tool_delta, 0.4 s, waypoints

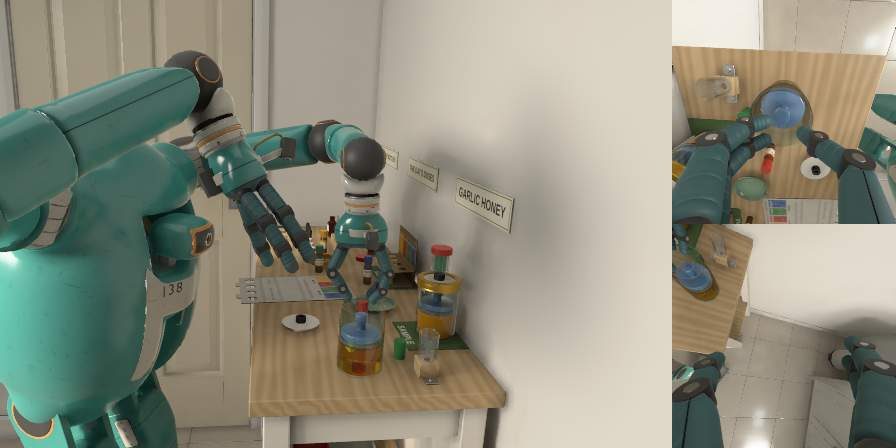R -61 192 617, 48 87 -10, 35 -30 -89, 126, tips 0 -75 145, 12 73 147, -12 73 147. L 57 326 851, 4 100 2, -99 4 -13, 26, tips 0 22 145, 12 -21 147, -12 -21 146. Base. Camera 466, 1 23 97, 100 -4 0

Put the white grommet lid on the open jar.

R500500500t500500500i500500500m500500500 L383558508506508484505t500502500i500497500m500498500 B500500500
